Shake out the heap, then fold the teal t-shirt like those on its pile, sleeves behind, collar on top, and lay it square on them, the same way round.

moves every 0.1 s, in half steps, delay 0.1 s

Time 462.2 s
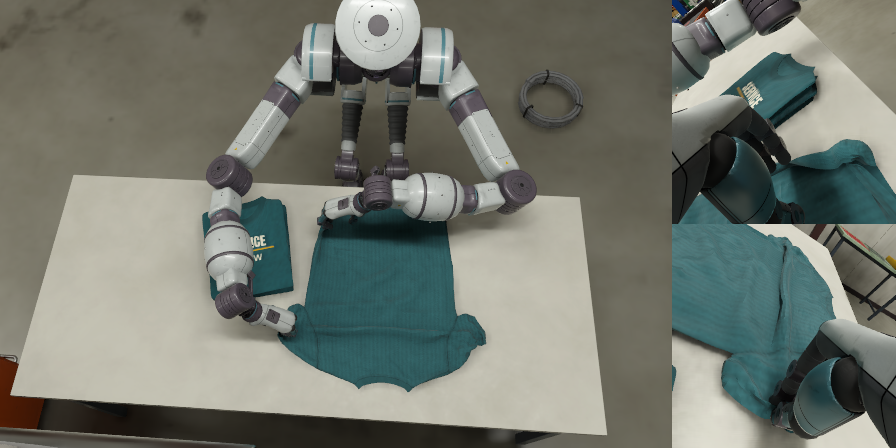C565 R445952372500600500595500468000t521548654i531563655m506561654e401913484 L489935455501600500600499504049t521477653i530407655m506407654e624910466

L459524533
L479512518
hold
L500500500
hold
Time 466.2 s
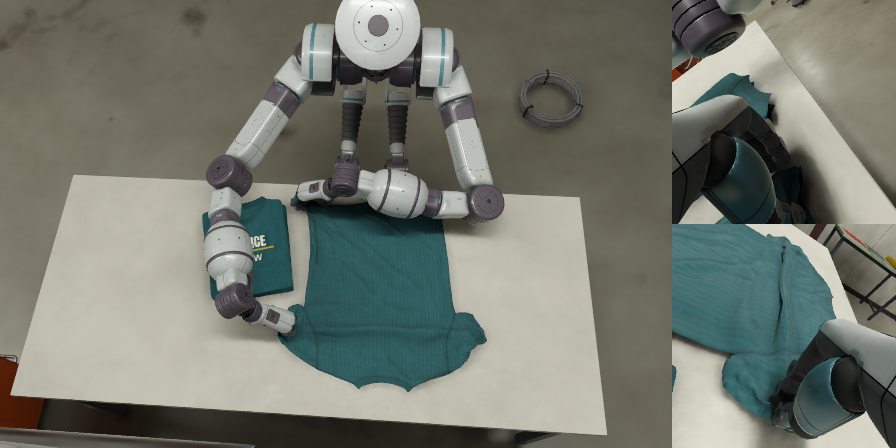C565 R445952372500600500595500468000t521548654i531563655m506561654e401913484 L465951478500600501600500494049t521477653i530407655m506407654e602922461

hold
hold
L490498498499500504500t500494500i500504500m500503500
L481498493501500506500i500506500m500505500
L479502493
L485506494500500502500i500502500m500501500
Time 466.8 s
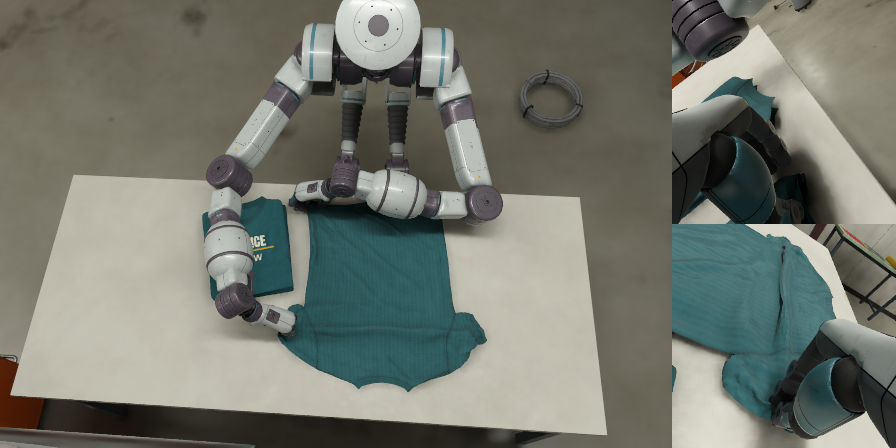C565 R445952372500600500595500468000t521548654i531563655m506561654e401913484 L462951478498600501600503494041t521472654i530412655m506411654e601923461

L490510498t500492499i500504499m500501500
L496510499t500499500i500501500
L500508500m500502500
Lt500503500i500498500
Lt500503500i500499500
hold
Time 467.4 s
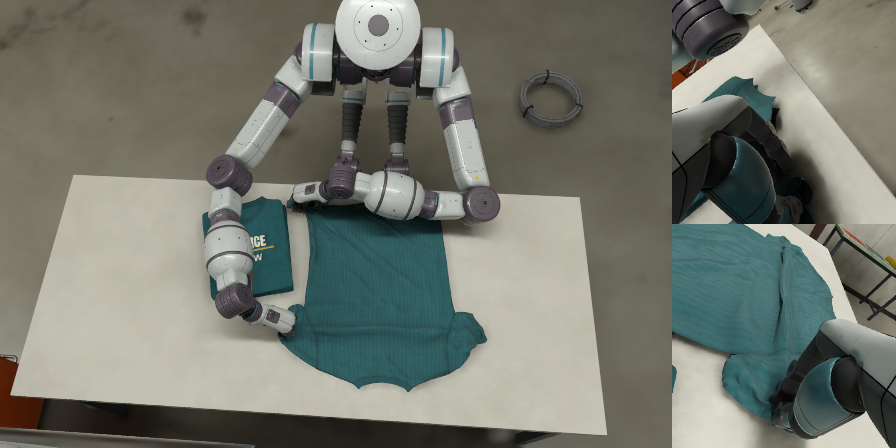C565 R445952372500600500595500468000t521548654i531563655m506561654e401913484 L461953477497600501600503494035t521469653i530414655m506413654e599924461

Lt500503500
Lt500504500
L500506500t500504501
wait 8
Lt501503501
hold
hold
Lt500497500i500504500m500503500
Lt500494500i500505500m500505500
Li500505500
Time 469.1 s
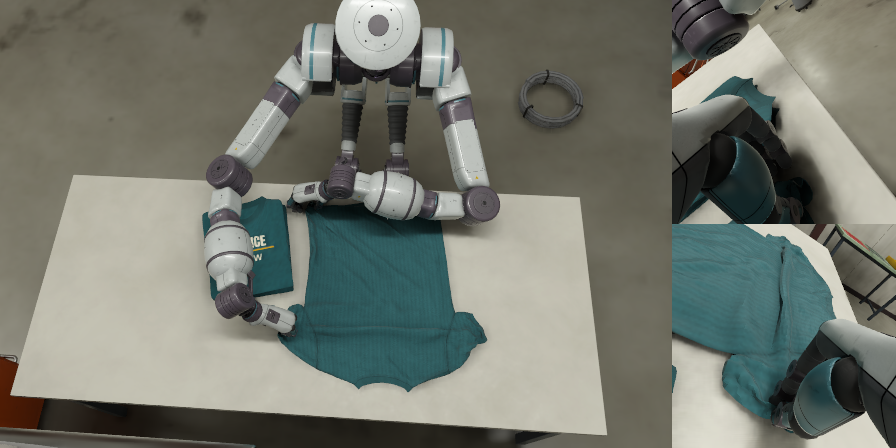C565 R445952372500600500595500468000t521548654i531563655m506561654e401913484 L461953477497600500600503494037t521471654i530413655m506413654e599924461

L500504500t500494500i500505500m500505500
Lt500494500i500505500m500505500
Lt500494500i500505500m500505500
Lt501494500i500505500m500505500
Lt501493499i500505500m500505500
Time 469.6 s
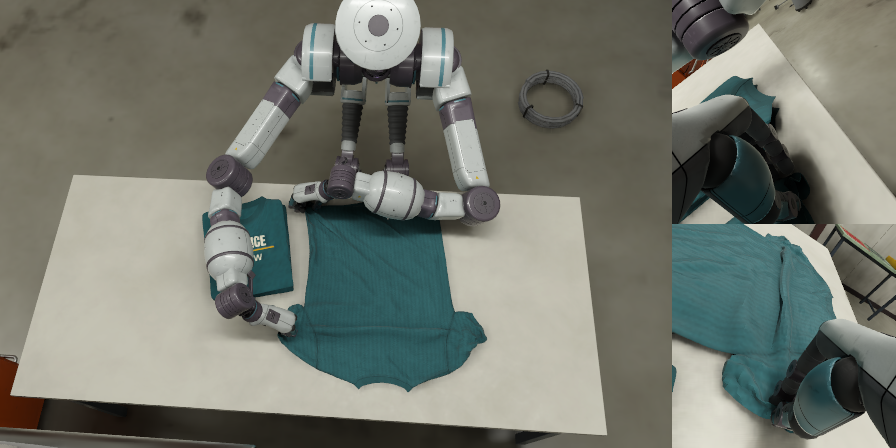C565 R445952372500600500595500468000t521548654i531563655m506561654e401913484 L461953477498600500600502494021t521464654i530422655m506422654e599924461

Lt501493499i500506500m500505500
L500506500t500494500i500506500m500505500
Lt500495500i500506500m500505500
Lt500495500i500506500m500505500
Lt501493500i500507500m500505500
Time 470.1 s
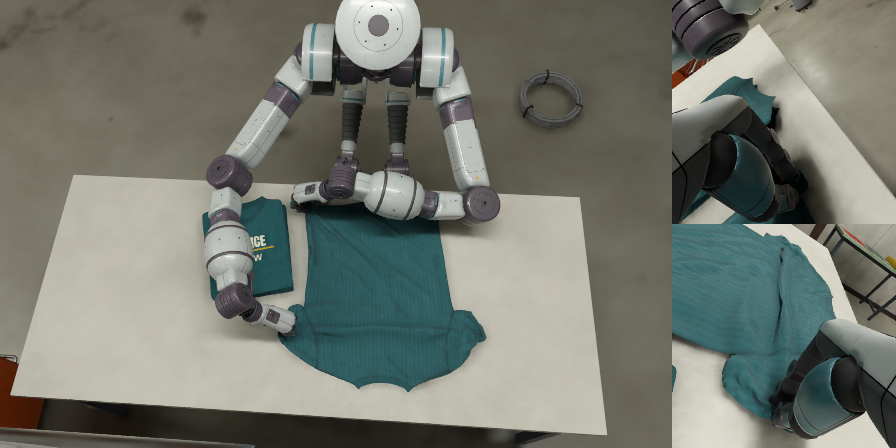C565 R445952372500600500595500468000t521548654i531563655m506561654e401913484 L461953477497600500600503494007t521457654i530429655m506429655e599925461

Li500507499m500505500
Lt501498499i500507498m500505500
Lm500506500
Lt501488497i499507498m500502499
Lt503475493i499514495m500504497
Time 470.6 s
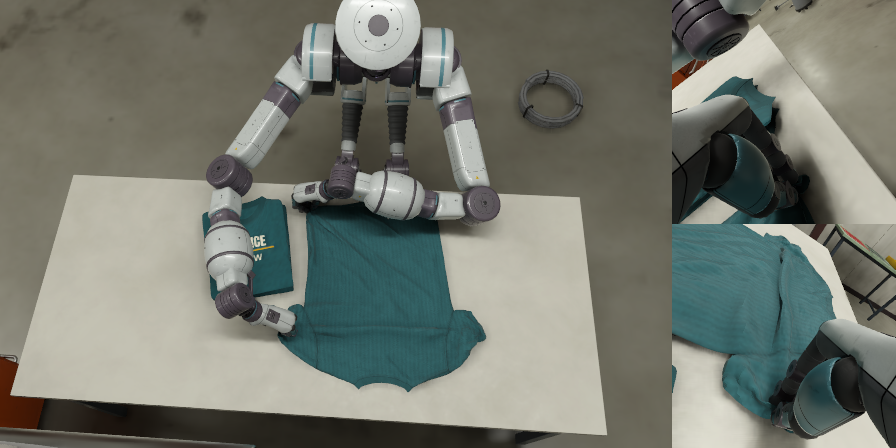C565 R445952372500600500595500468000t521548654i531563655m506561654e401913484 L461952478497600500600503494000t521455654i530436655m506436655e599925461

Lt504465487i498521491m501507495
Lt505464485i498524489m501509495
Lt505464484
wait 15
R502486499500502502500 L500498502501500502500
R504470499 L503492505
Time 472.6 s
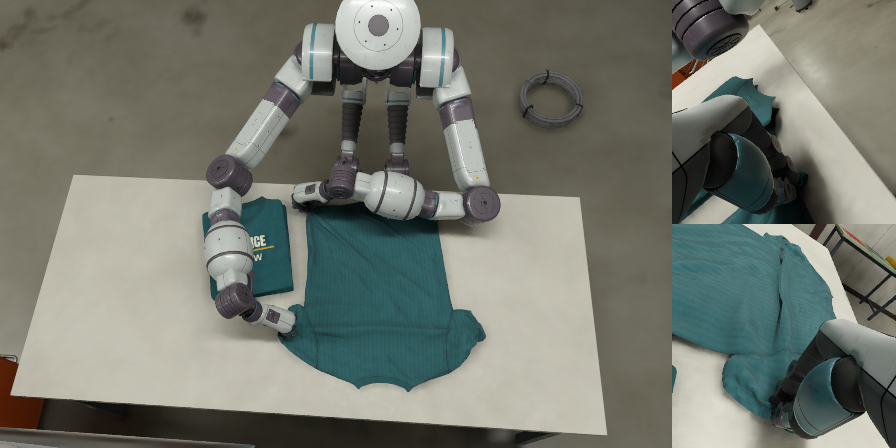C565 R445952372500600500595500468000t521548654i531563655m506561654e401913484 L461953477497600500600503494000t520451654i531437655m507437654e599925461

R513450499501502504500 L506484508499500504500
R519442498502502507500 L510476509499498506500
R530438497502504507500 L514472510501498506500
R535444498502504507500 L518474511501498506500
R544448498503502505500 L518478509
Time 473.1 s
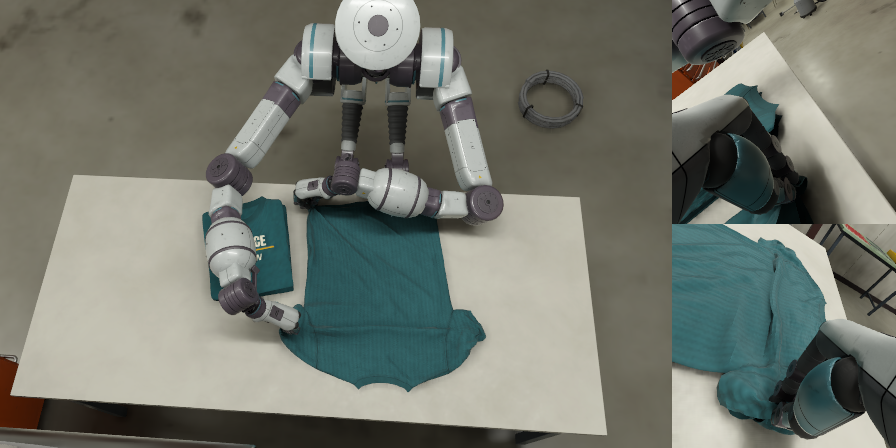C565 R448940372496600502594505466000t521548654i531563655m506561654e402907482 L463948479493600501600507495000t520451654i531437655m507437654e602924462

R550452498503502505500e523466481 L520480509501498504500
R554458497503502505500 L523480506501498504500
R556462497501502506500 L525482508
R561468496501502504500 L527484509501500502500
R561472496501504504500 L527486507501500504500
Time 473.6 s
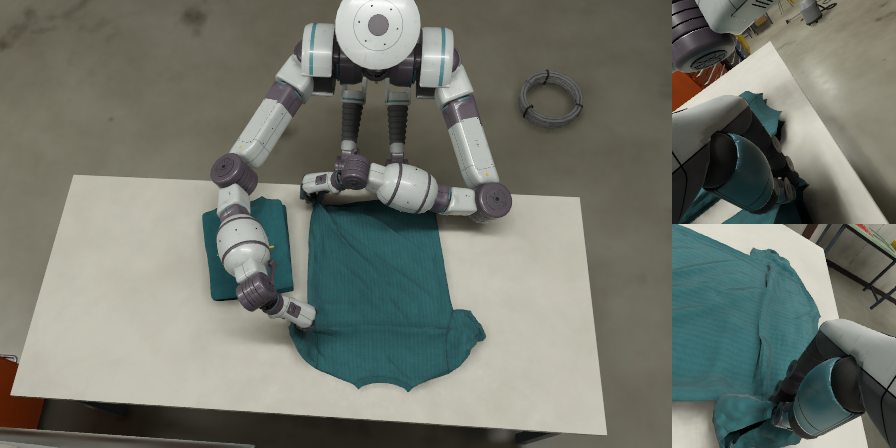C565 R461929371491599504593510464000t521548654i531563655m506561654e408900477 L468943481489599501599511496000t520451654i531437655m507437654e608923463

R565480497503502505500 L527490507501498504500
R566484498503502505500 L528490503499498504500
R569488496501502504500e538482478 L528492503
R567492496501502504500e535482484 L529494501501500504500
R568494498501502504500 L528496503501498504500
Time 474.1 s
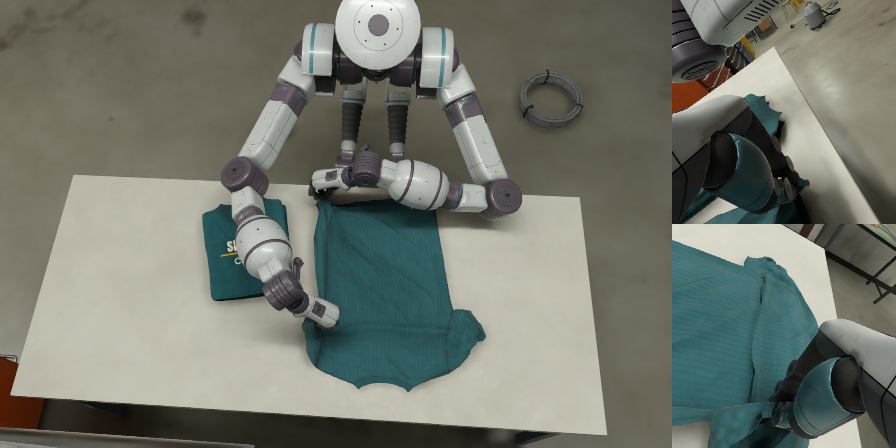C565 R475924370487599506592514463000t521548654i531563655m506561654e418896472 L474940483486599500599514497000t520451654i531437655m507437654e617923466

R568500498503504505500 L531498501
R568506498501502504500 L529502501500498502500
R567510496501502504500 L529504499501500504500e538500520
R565516497501502504500 L527504498501500504500
R566518498501502504500 L528506496501498504500
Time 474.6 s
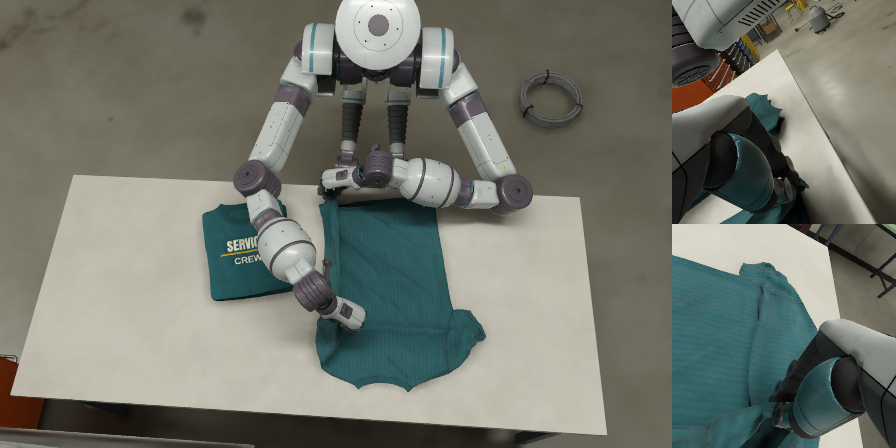C565 R494924369483598508590519461000t521548654i531563655m506561654e429894467 L482939483483598501598517498000t520451654i531437655m507437654e626924471

R565524497502502507500 L527508498
R561530496502502507500e548496487 L527512498499498504500
R556536497501504504500 L525514500499500504500m500509495
R552542498501504504500 L523516499501500504500
R546550499503502505500 L519518498501498504500
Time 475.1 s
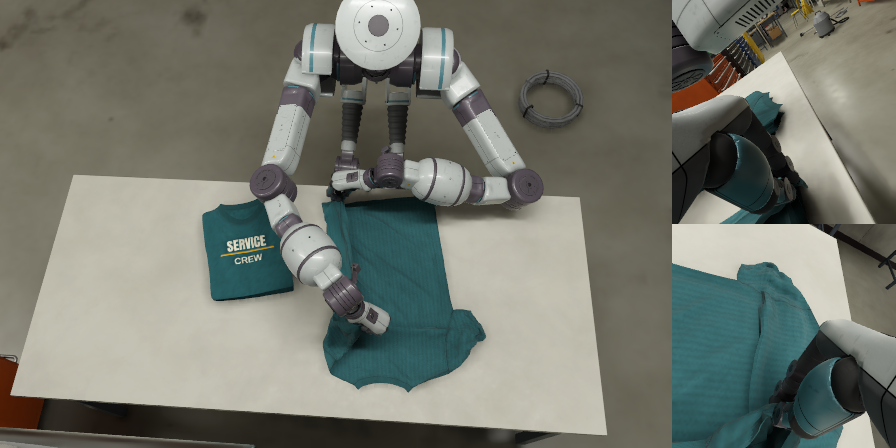C565 R509930369478597510588524460000t521548654i531563655m506561654e441894463 L488941482480598500598520499000t520451654i531437655m507437654e635926477

R542554498502502507500 L517522498501498504500t506465485
R532560497502504507500 L515524499499498504500
R525560498 L510526500499498504500
R513550499501502504500 L506522501499500504500
R506536499 L502516500501500504500
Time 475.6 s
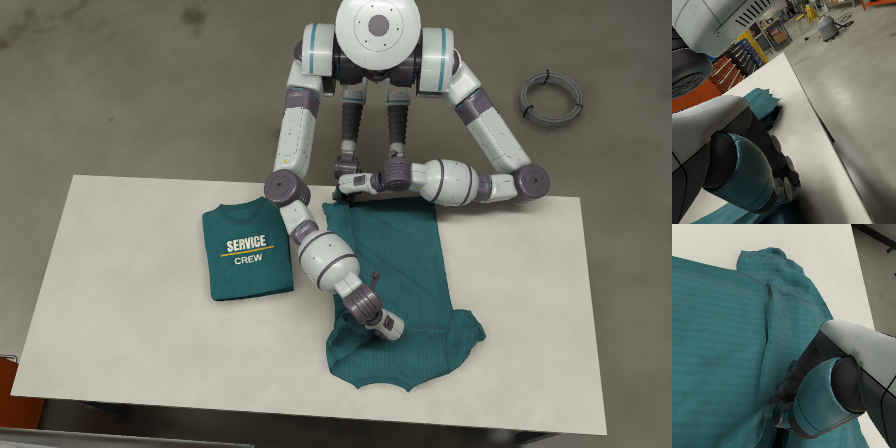C565 R520944368474596513586529458000t521548654i531563655m506561654e450900462 L493947482475597500597525500000t519451654i531437655m506437654e642930483

R502518500
L500502500
R498498500500500500500
hold
R500500500
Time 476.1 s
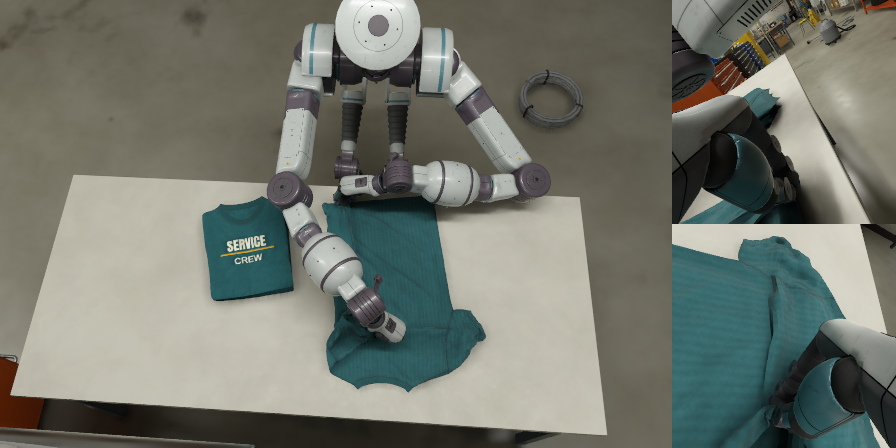C565 R520949368472595514585531457000t521548654i531563655m506561654e452902462 L493949482474596500596526501000t519451654i531437655m506437654e643931485

hold
R504500499 L504500499
R509500498 L508502500
R515500496 L512502501
R520500495 L514502501
R520500495 L516502500
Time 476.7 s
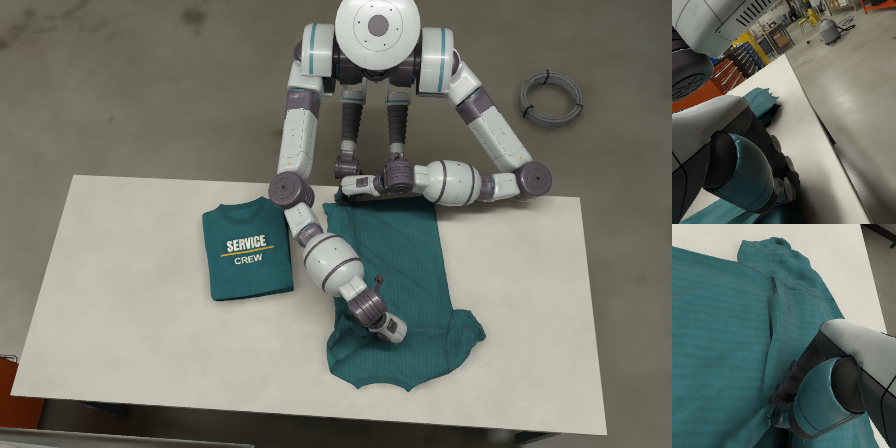C565 R522949368472595514585531457000t521548654i531563655m506561654e454901462 L494950482474596500596526500000t519451654i531437655m506437654e645931486

R518500494 L516502500
R515500496 L512502501
R511500497 L508502502
L506500501
hold
